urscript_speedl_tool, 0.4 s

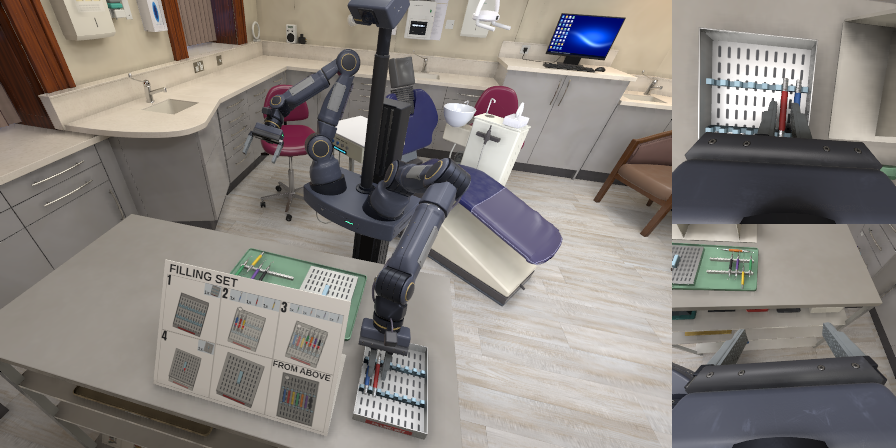R -271 524 1127, -30 64 -71, -95 -15 26, 110. L 135 721 382, -10 91 -40, -97 0 23, 19. Base. Camera 758, 3 60 80, 100 -5 0

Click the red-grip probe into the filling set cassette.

speedl(in_tool([0.000, 0.000, 0.000, 0.00, 0.00, 0.00]), a=5) # right
rq_move(0) # right
speedl(in_tool([0.001, 0.001, -0.002, 0.00, 0.00, 0.00]), a=5) # left
rq_move(225) # left
set_base([0.000, 0.000, 0.000])
